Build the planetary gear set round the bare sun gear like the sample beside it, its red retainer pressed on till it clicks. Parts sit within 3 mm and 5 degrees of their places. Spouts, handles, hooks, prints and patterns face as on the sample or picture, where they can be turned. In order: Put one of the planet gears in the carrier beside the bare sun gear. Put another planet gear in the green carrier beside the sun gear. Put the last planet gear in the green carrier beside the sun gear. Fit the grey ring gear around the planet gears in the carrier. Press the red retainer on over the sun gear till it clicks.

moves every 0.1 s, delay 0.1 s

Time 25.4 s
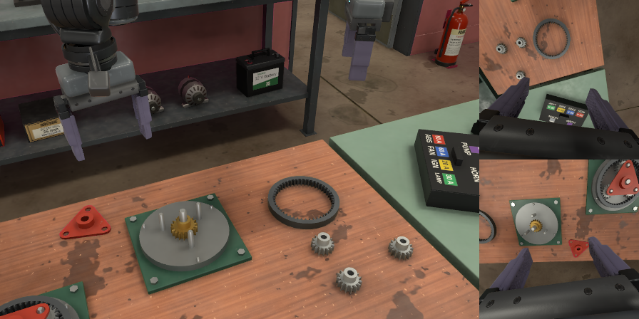C537 R453598390503600499415502448094e444550479 L553589441498600499507501600094e554551530

hold
B503497500
B510489500
B519478500
B527469500
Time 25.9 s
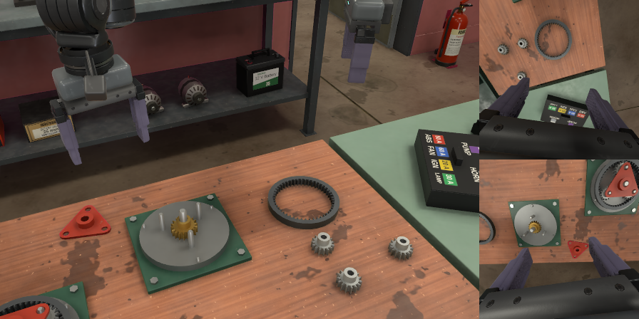C537 R452598386504600499415503448094e443551476 L552590437498600499507501600094e553551528

B534462500
B538457501
B539456501
B537458500
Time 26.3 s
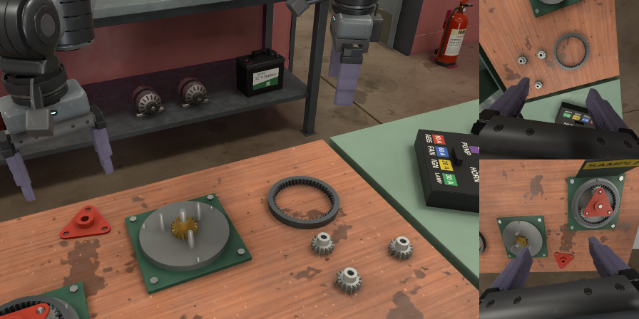C537 R442598364503600499415502448094e434551457 L542589416498600498507502600094e544551509

B533463500
B526470500
B518479500
B509490500
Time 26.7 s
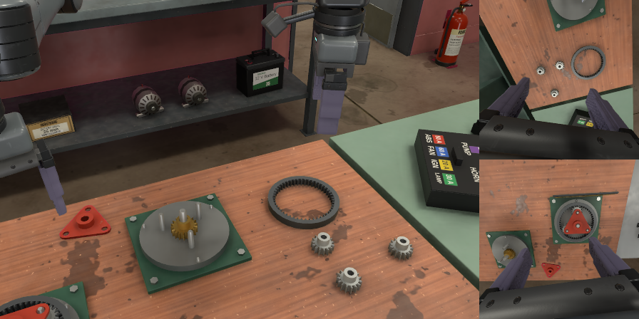C537 R433598345503600499415502448094e425550436 L533589397498600498507502600094e535551488

hold
hold
hold
hold
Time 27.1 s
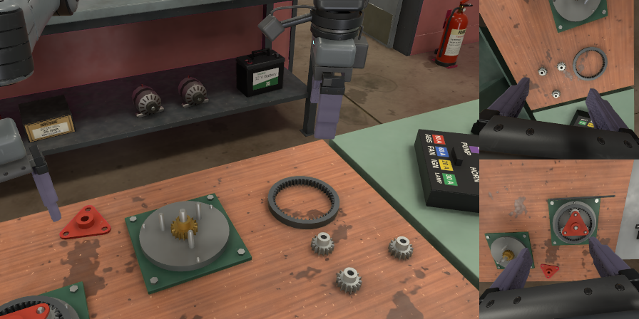C537 R433598344504600499415503448094e423550433 L533589396498600499507501600094e533551485

hold
hold
R500502500 L500502500
R500507500e500507500 L500507500e500507500
R500514500e500515500 L500514500e500515500
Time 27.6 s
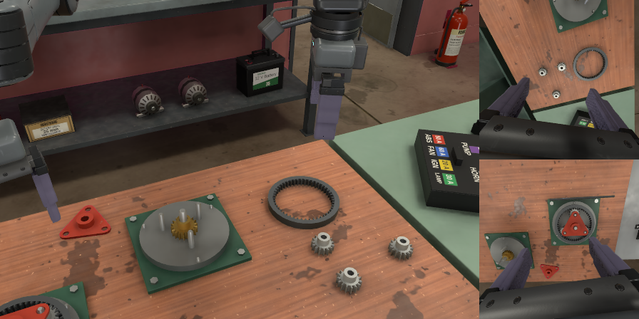C537 R433599344503600499415502448094e423551434 L532590395498600499507502600094e533551485

R500519501e500520500 L500519501e500520500
R500523500e501520500 L500523500e500521501
R500525500e501520500 L500525500e500520501
R500523500e501520500 L500523500e500520500
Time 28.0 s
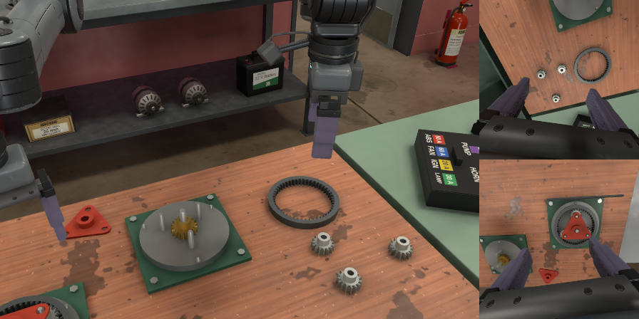C537 R433608344504600499415503448094e424558434 L532600395498600499507501600094e533559485

R500520500e500520500 L500520500e500520500
R500519500e500520500 L500519500e500520500
R500519500e500520500 L500519500e500520500
R500519500e500520500 L500519500e500520500
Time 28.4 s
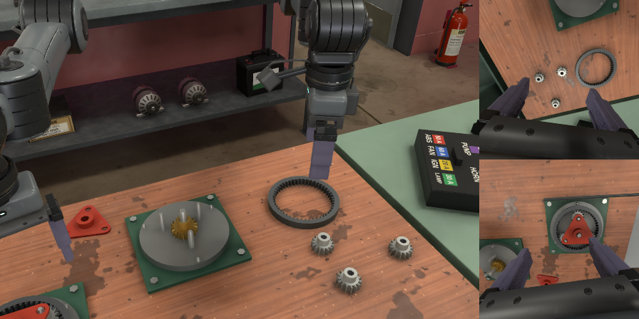C537 R433618344504600499415503448094e424567434 L532609395498600499507501600094e533568486

R500519500e500520500 L500519500e500520500
R500520500e500520500 L500519500e500520500
R500520500e500520500 L500520500e500520500
R500519500e500520500 L500520500e500520500
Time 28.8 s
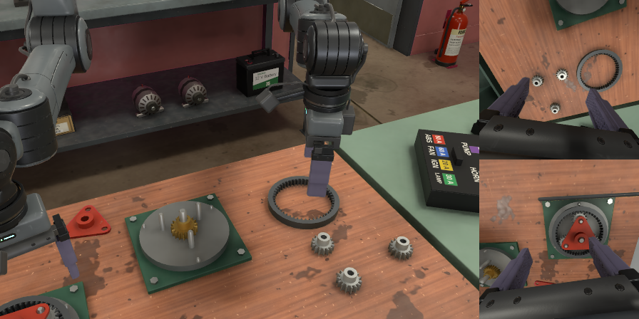C537 R433627344503600499415503448094e424576434 L532618395498600499507501600094e533577486

R500517500e499520500 L500517500e500520499
R500512500e498518499 L500512500e500518499
R500506500e499510499 Le500510499
hold
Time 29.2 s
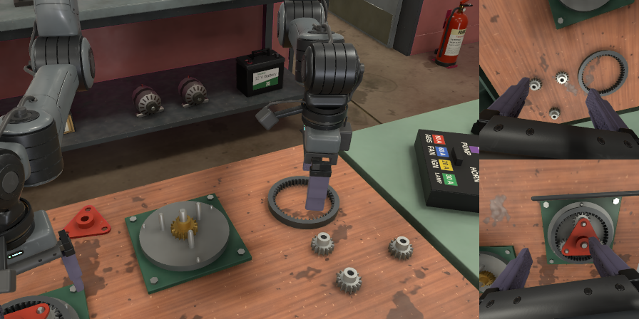C537 R433633344503600499415503448094e423585433 L532624396498600499507501600094e533586485

hold
hold
hold
R501500500499498500500 L504503500498500500500
R503500501497495501500 L510506500494500500500
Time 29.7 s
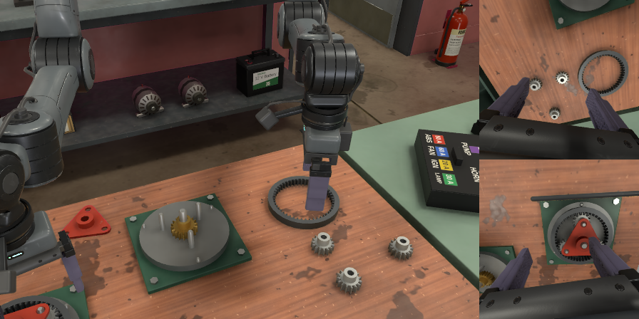C537 R433633344504600499415503448094e423585433 L532624395498600499507501600094e533586485

R507501502494492501500 L518511501490500501500
R509502502492489501500 L523514501487500502500
R510502502491487501500 L526515500485500501500
R510501502491488501500 L524514499486500501500
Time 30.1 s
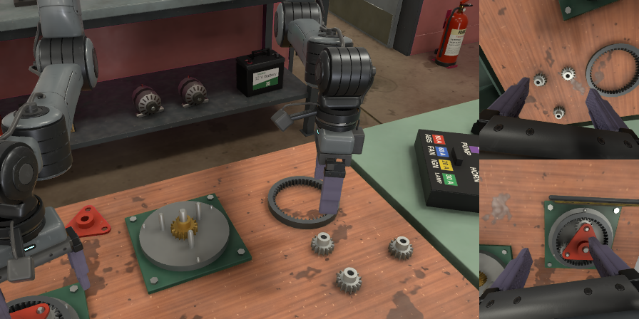C537 R435633345503600491422497438094e424587438 L540628396497599485507515599094e532588493

R506501502495493500500 L515508500491499501500
R502501500498497500500
R500500498 L500500499
hold
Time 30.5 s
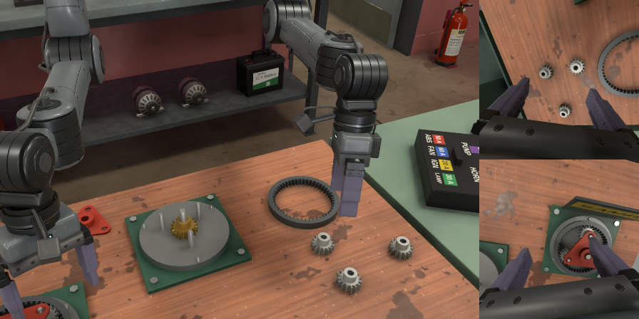C537 R438634345504599483430491429094e425588443 L546632396496596471506529596094e527589499

hold
R501500501499499500500 L501501500499500500460
R506500501495493500500e501503513 L505503500497500500460
R511501503492488499500e502504519 L507504500496503499460
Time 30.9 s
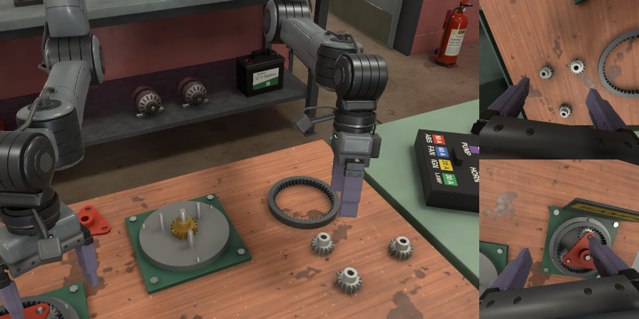C537 R438634345504598482430490429094e425588444 L546632395496595471506530595094e527589499

R511502505491487498500e504503519 L504503501497513496500
R512501503490487498500e507502519 L501500500498524492500
R513501502490487497500e510501519 L501499500498535487462
R513501503491487497500e513500517 L501500500498544484500
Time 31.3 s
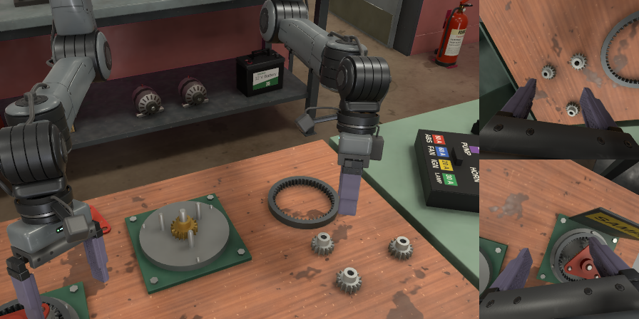C537 R444634347511594469447479418094e427590454 L548633396496594467533533588059e527589501

R512501503491487497500e516499515 L500501500498547484500
R513501503491488496500e518499513 L500500499498547484500
R513501503492488495500e519498510 L500500500498548484500
R513500503492488495500e516497506 L500500500498547484500
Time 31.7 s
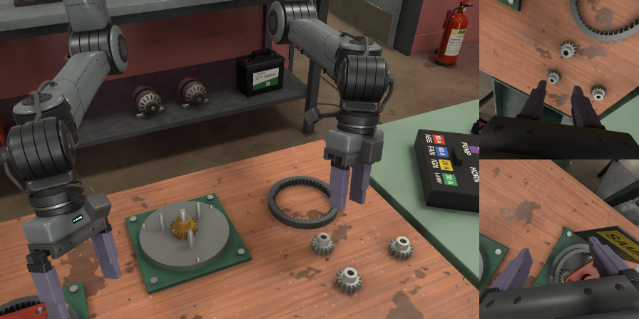C537 R449634348522589461460471413094e433589459 L548633395496594467585521549042e531589500

R513500503492488494500e510498503 L500500499497547484500
R513501504493488494500e504499500 L500500500498547483500
R513501505494489494500e499500497 L499500500498547483500
R514500505494489493500e493502496 L500500500498548484500
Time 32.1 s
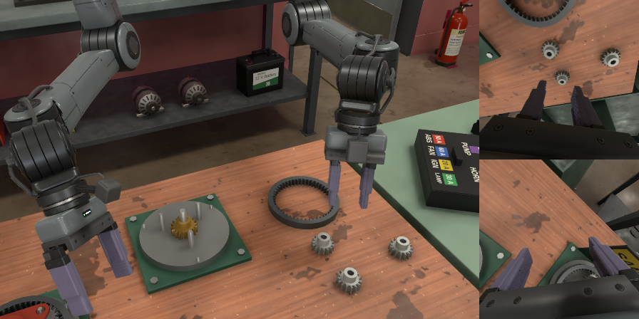C537 R455635349536582456474463411094e437589460 L548633396496594467597496478042e539589498

R514500505494489492500e489502494 L500500500498547484500
R513500505495489492500 L500500500498547484500
R512500505496490493500 L500500500498547484500
R511500504497491494460 L500500499498547484500
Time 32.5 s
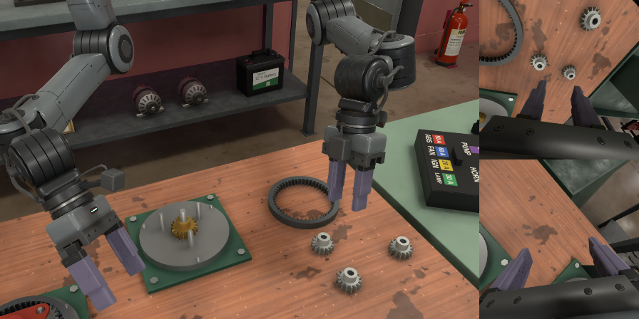C537 R461635352553573456485458411094e434589459 L548633396496594467554474420042e553586495

R508500503498493495460 L500501500498547484500
R504500502496493498460 L500500500498547484500
R502500501491489504500 L500500501498547483500
R501501500484482511460 L500500500498548483500e525485493
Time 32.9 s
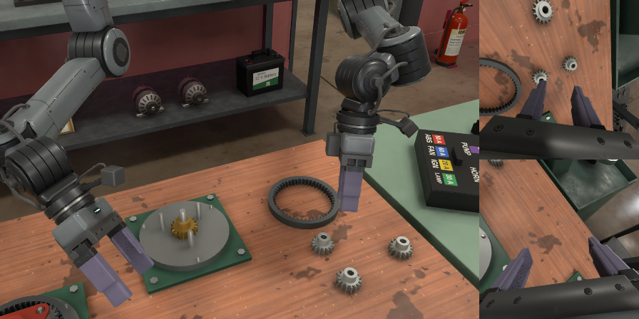C537 R464634353562567460493454412086e432589456 L548633395496594467479467408042e569580492

R499501500475473517470 L500500500498548484500
R499500500469467520500 L500500500498547484500
R500500500467465521500 L500500500498547484500
R500499500467464521500 L500500500498545485500
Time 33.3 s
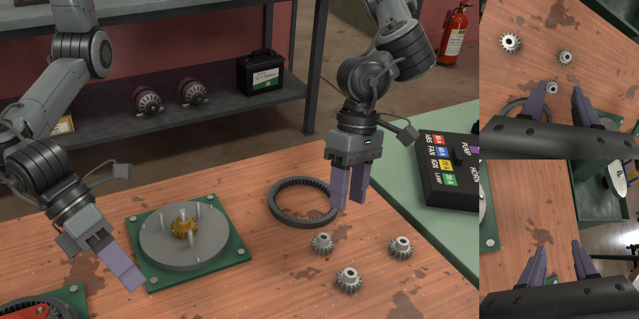C537 R464635353562567460537430439042e422590456 L548634396496594467416479450042e580573488

R500499500467464521500 L500500499498539487500e512489495
R499500500467464521500 L500500500498530490500
R499500500466464522500 L504501500496515495500
R500500500466465522500 L510501500494504499500
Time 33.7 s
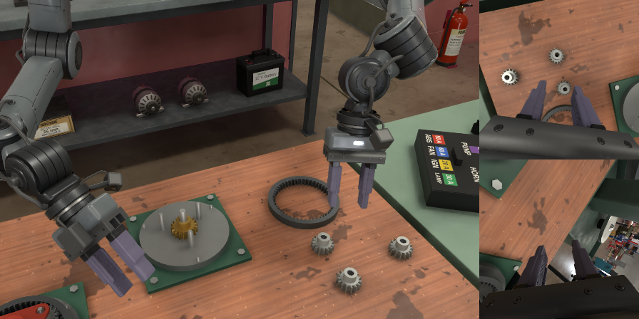C537 R464635353563567460575435509042e408589455 L549634396496594467400498506042e586567486

R501501501467465521500 L517503501491500501500
R500500500467464521500 L523504501487499502500
R500500500467464522500e474490490 L526503501484500502500
R500500500467464522500 L528503501483500501500
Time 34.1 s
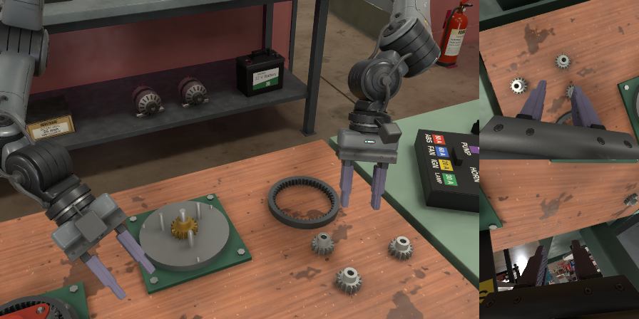C537 R465635353563567460566482573042e395585452 L556635396494589455400499510042e592565497

R500500500467464521500 L530503501482499501500
R499499499466464521500 L529504500482499502500
R500499500466464522500 L528507501483500502500
R500500500467465522500 L527511502484500501500
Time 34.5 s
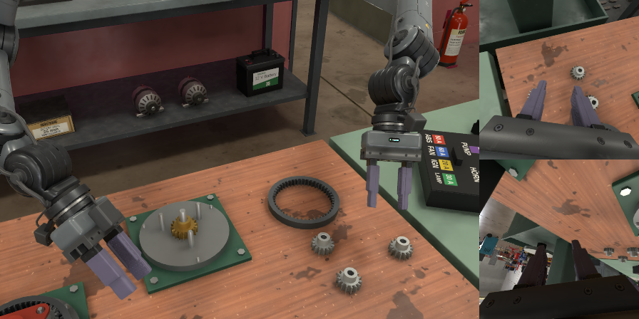C537 R464635353563567460514541590042e383579446 L568636396493574433400499510042e597562512

R500500500467465521500 L522519502487499501500
R499500500468466520500 L514525501491499501500
R499499500472470518500e488488488 L506523500
R500500500479478514500 L502516500499500500500
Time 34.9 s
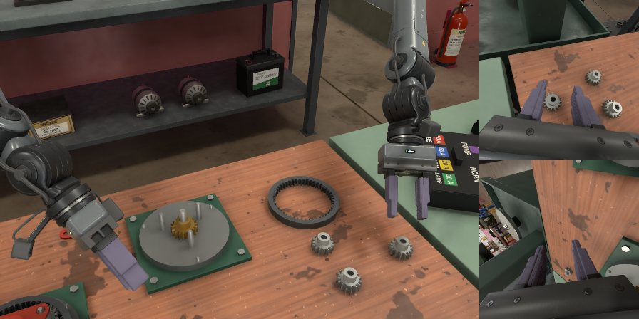C537 R464635353562567460454573550042e374572439 L578644397492560420400500510042e595564517

R501501500490489507500 L501507500
hold
hold
R500499500500500500500 L500505497500500500500
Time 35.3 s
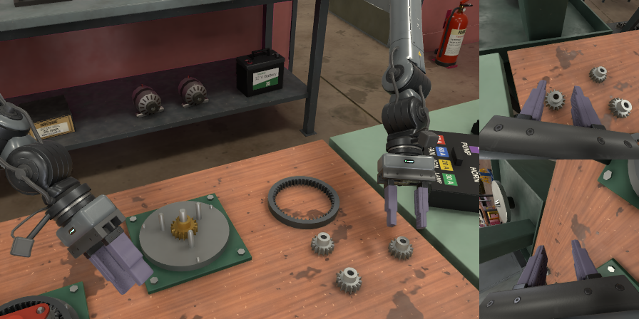C537 R465635353562567460437573525042e372570436 L578648397492559420400500510042e593566516

L500510495
L499513495
L499514497
L500514499
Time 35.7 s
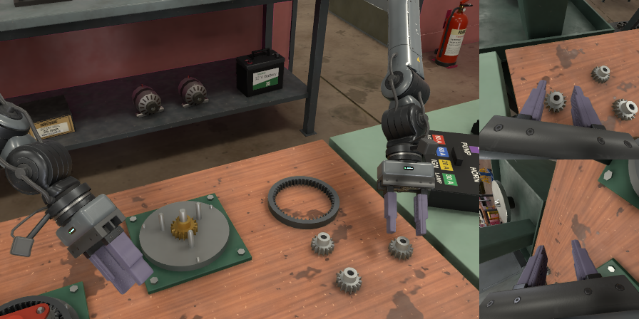C537 R464634353562567460437573525042e372570436 L578652395492559420400500510042e591568513

L500512499500500500476
L500507500
L500504500
hold
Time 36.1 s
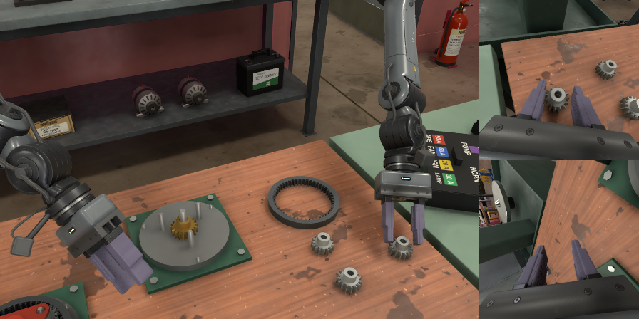C537 R464634353562567460437573525042e372570436 L578657395492559420400500510042e589570511

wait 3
L500500500500500500495
hold
hold
R500500500494494504500 L500492500500500500506
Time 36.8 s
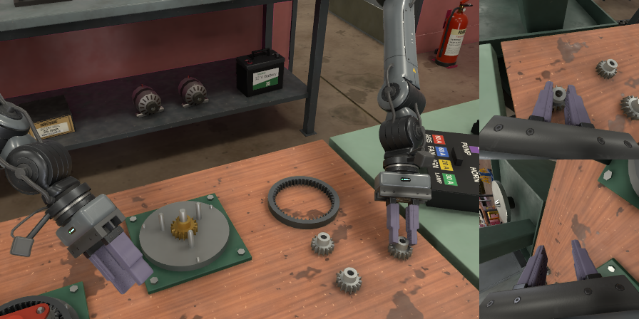C537 R465634353562567460437573525042e372570436 L578658395492559420400500510023e589570510

R500500500487486508500 L498483500500501500500
R500500500480478512500 L491473499500503500500
R500500500475473516500 L480465498499505500500
R500500500472471518500 L467467498500509500500
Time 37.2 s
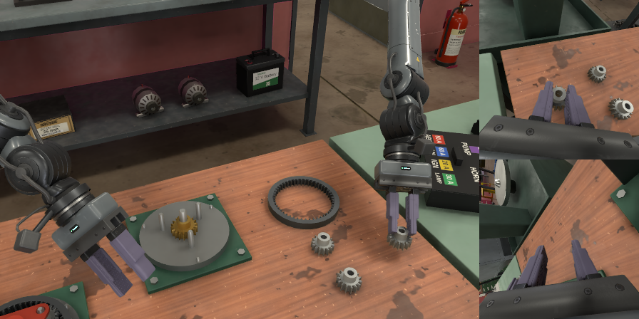C537 R464635353563567460425565490042e370567434 L575649395490559420401500513023e592567513

R500500500472470518500 L457473498500512500500
R500500500472470518500 L451480498500513500500
R499500499473471518500 L448486498500514501500
R500500500476474516500 L446490498500515501500e493507489
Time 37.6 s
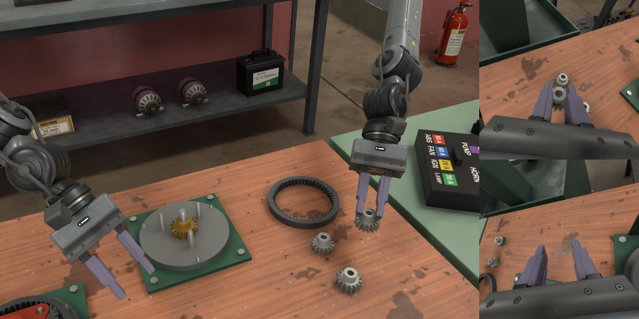C537 R465635353563567460429527435042e367561428 L555638394476560423405500530023e595564513

R500499500481480512500 L447494498500515500500
R500500501490489507500 L445496499500514500500
L446498499500514500500
L447499499500515500500
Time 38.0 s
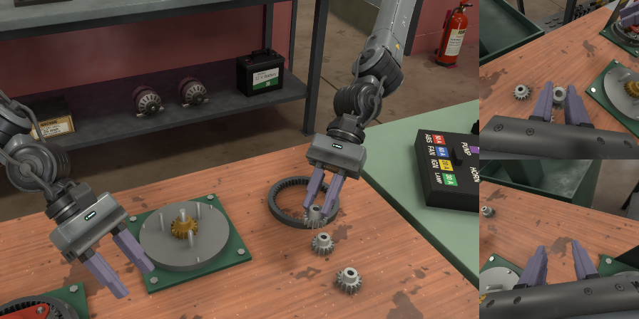C537 R464635353562567460446500416042e366558424 L531636393459559431414500551023e591568507

L447500499500515500500
L447500500500514501500
L447500500500514501500
L448501500500514500500
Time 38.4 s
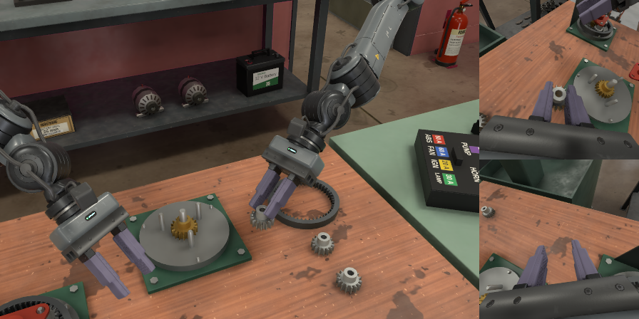C537 R464635353562567460445500416042e366558424 L507636393444559442427499569023e585571496

L452501499500514500500
L460501500500512500500
L468502500500509500500
L471503500500508500500
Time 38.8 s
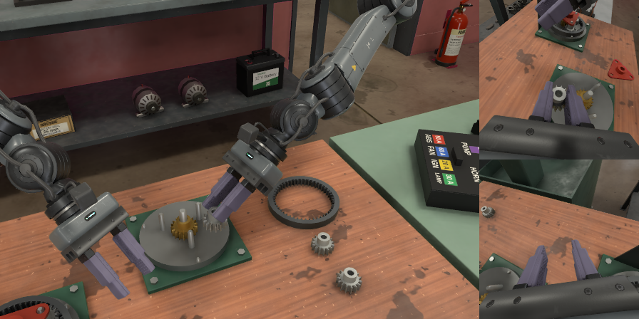C537 R464635353562567460445500416042e366558424 L488637392434559453442500581023e577574484

L473504500500507500500
L481505500500505500500
L490507501500503500500
L497505500
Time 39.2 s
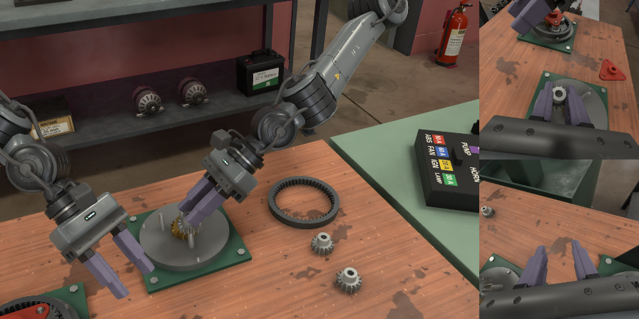C537 R464635353562567460445500416042e366558424 L477639393430559460450499587023e570574478

hold
hold
hold
L501501500
L502504501
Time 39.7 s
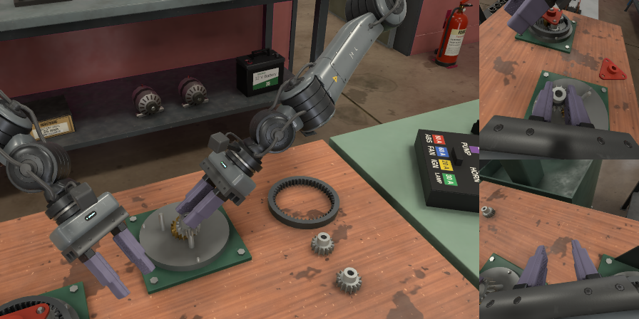C537 R464635353562567460445500416042e366558424 L477640392430559460450500587023e569575477

L502507501
L501510500
L499513500
L500515500
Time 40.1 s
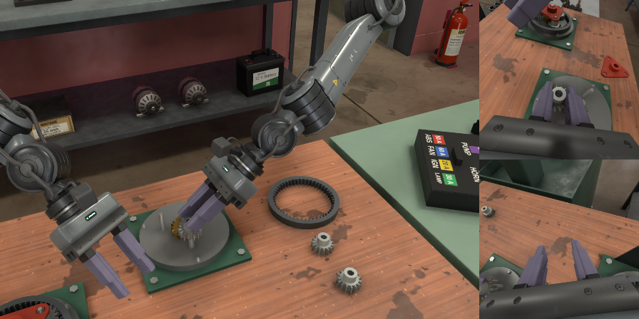C537 R465635353562567460445500416042e366558424 L478643393430559460450500587023e568575477

L500513500
L500511500
L500510500
L500508500500500500510
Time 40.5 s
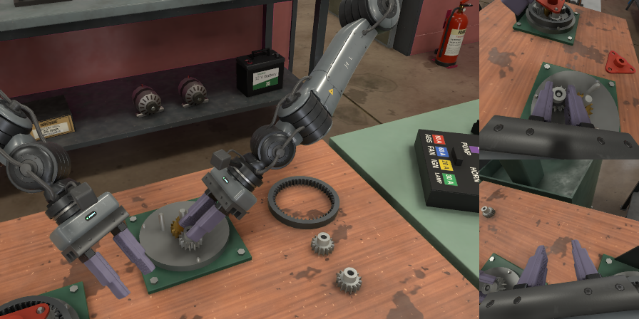C537 R464635353562567460445500416042e366558424 L478649393430559460450500587023e566576476

L500505500500500500508
L500502500
hold
hold
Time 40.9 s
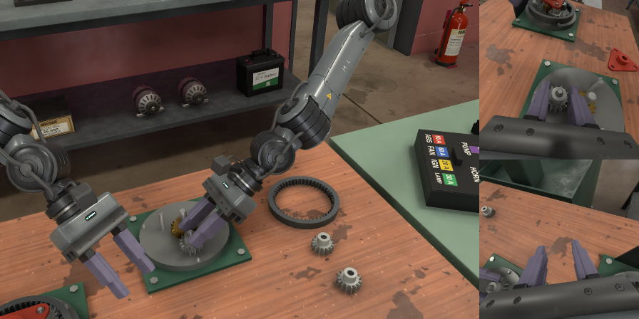C537 R464635353562567460445500416042e366558424 L478652393430559460450500587033e565576476

hold
hold
hold
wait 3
L500494500
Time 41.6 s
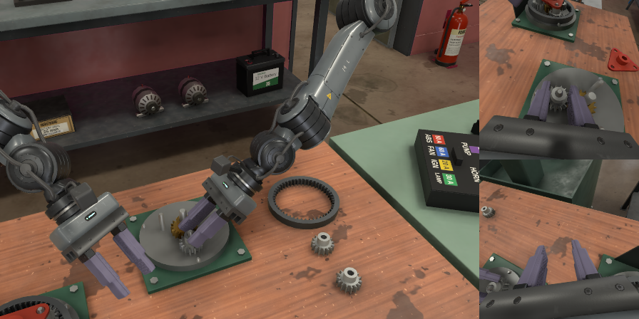C537 R464635353562567460445500416042e366558424 L477652393430559460450500587031e565576476

L501488500500499500511e505500505
L506487498500498500500e507500507
L513489497501496500500
L527492494501492499500
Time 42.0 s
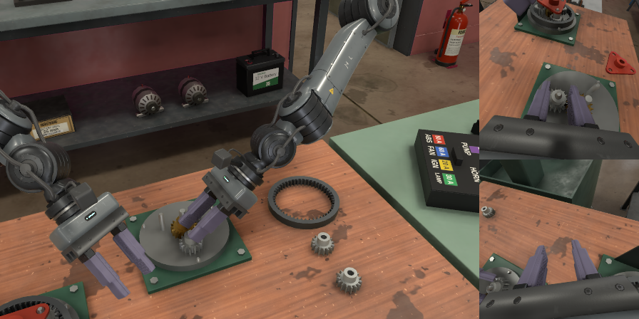C537 R464635353562567460445500416042e366558424 L478648392431559459449499586031e567576478

L540494491500488499500
L548497490500485499500
L551499489501484499500
L551499488501484499500
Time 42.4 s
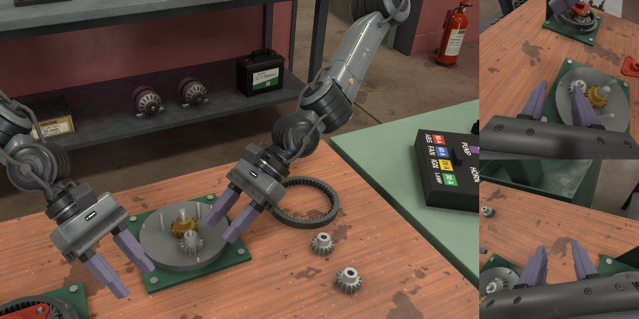C537 R465635353562567460445500416042e366558424 L495645389440561448435500576042e574575484

R500500499 L552500488501484499500
L552501489501484499500
L553501489500483499500
L553502489500483499500e506499514
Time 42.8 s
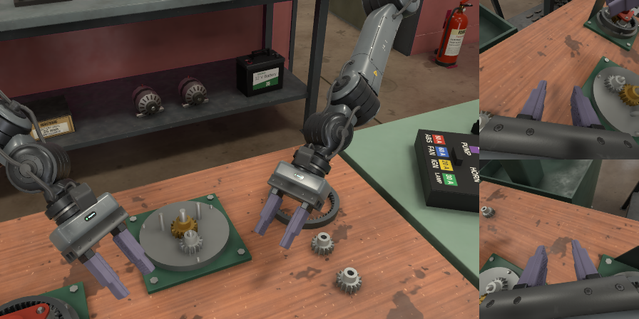C537 R464635353562567460445500416042e366558424 L518645384455563436418499558042e581573491

L552504490501484499500e504500511
L547504491501485500500
L542505492501487500500
L530507495501491499500
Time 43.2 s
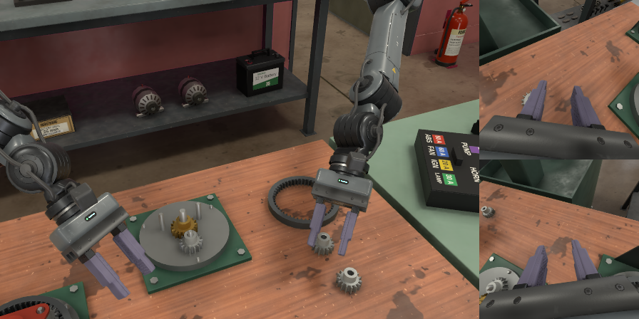C537 R464635353562567460445500416042e366558424 L541646379472563428407500536042e583573496

L518507496500494499500
L508505498500497500500
hold
hold
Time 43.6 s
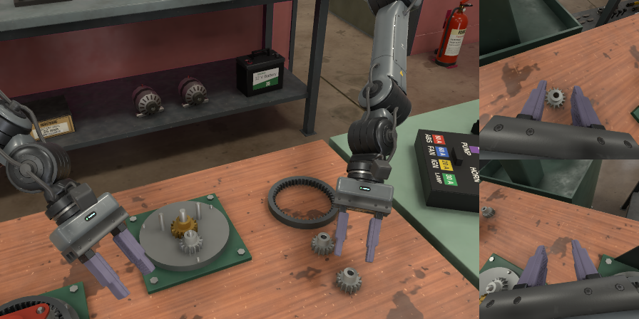C537 R464635353562567460445500416042e366558424 L550649378480564426404500526042e583573496

hold
L498504497
L498509495
L498513494500501500500
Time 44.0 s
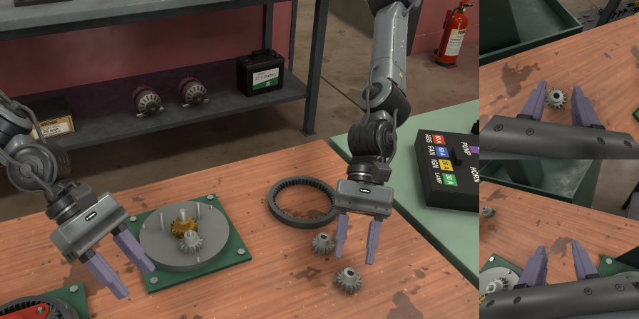C537 R464635353562567460445500416042e366558424 L550651377480564426404500526042e582573494

L498515496
L499513499
L500511500500500500476
L501508500
